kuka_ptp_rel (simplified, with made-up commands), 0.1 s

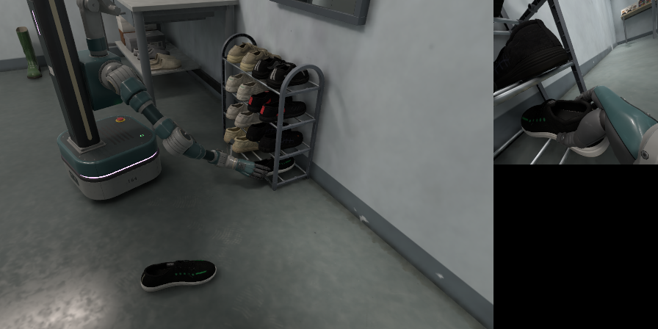R joints 16 52 -52 66 -36 -61 -172, 534 -547 80, 85 -26 -47, -15 -95 26, 64, tips 26 5 125, 22 88 129, 3 80 126, -15 78 123, -34 73 111. Torso joints 53. Base. Camera -504 -1473 1057, 58 58 -57, 72 -70 2

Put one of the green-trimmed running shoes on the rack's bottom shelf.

PTP_REL {A1 1.97, A2 -0.86, A3 -1.08, A4 -2.39, A5 0.23, A6 1.13, A7 0.06}
GRIP(49.0)
